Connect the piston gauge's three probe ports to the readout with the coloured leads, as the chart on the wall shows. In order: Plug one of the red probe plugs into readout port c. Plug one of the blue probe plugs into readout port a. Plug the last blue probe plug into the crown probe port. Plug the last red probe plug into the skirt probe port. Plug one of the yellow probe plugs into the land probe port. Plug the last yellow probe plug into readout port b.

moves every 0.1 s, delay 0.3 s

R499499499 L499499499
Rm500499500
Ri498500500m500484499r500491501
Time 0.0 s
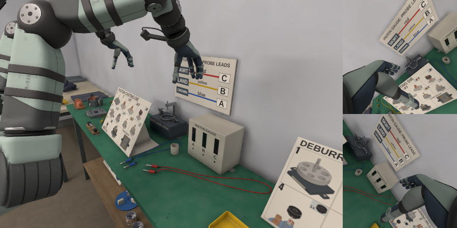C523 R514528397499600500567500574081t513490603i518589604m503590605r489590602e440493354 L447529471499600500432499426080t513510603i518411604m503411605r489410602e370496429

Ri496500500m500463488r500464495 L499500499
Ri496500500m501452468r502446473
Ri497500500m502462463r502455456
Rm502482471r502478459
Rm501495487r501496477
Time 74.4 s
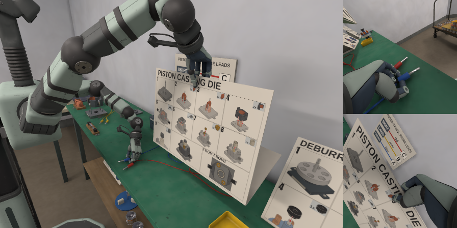C523 R523530386505600505562493578000t513532604i518542606m503540603r490538601e445509374 L450643445460588475447500585001t515471589i516452590m505463557r492466552e400564502

L498492501499498501500e498501504
L499487501498494502500t502484491i504516490m500500498r500499498
L498484501497490505500t501488494i502512493m500500498r500499498
L499480504495485507500t501492497i502509496
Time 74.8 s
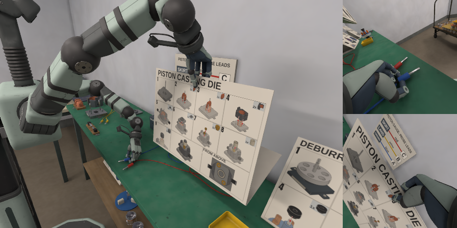C523 R523530386505600505562493578000t513532604i518542606m503540603r490538601e445509374 L450641445460588474446500584001t515471589i515451591m505463555r492466549e399563503

L500479506494481509500m500499499r500499499
L502479508493478511500m500499499r500499499
L503480509492477512500
L503481510491476512500
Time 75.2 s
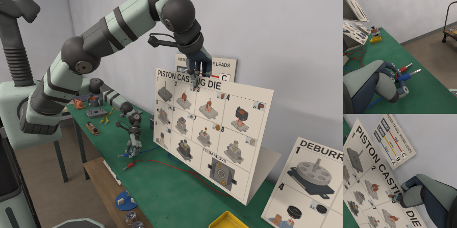C523 R523530386505600505562493578000t513532604i518542606m503540603r490538601e445509374 L450635445458583463432499574002t514472590i517451591m505463553r492465548e397562508

Rt503538475 L502481511492476512500
L502481511492477512500
L502481511492476512500
L503484512492476512500e483509518
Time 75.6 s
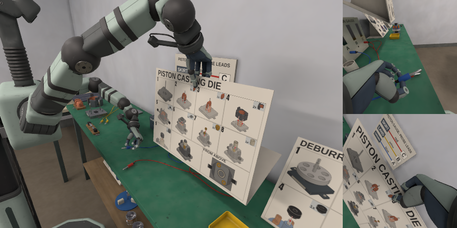C523 R523530386505600505562493578000t513532604i518542606m503540603r490538601e445509374 L452625449463569438410491543002t514472590i517451591m505462552r492465547e389563521

L504487513492476512500e485509515
L505491516492477512500e488508512
L506494518492477511500
L507497518493476511500
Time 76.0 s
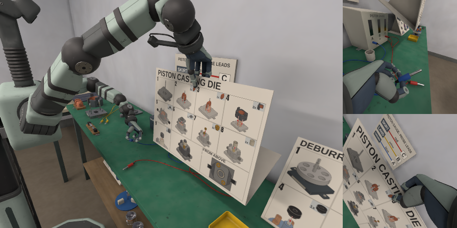C523 R523530386505600505562493578000t513532604i518542606m503540603r490538601e445510374 L455618454477555420403477512002t514472590i517451591m505462552r492465547e382565529

L508497519492476512500
L508498519492476512500
L507498519492476512500
L507498519493476512500t503491496r500499500
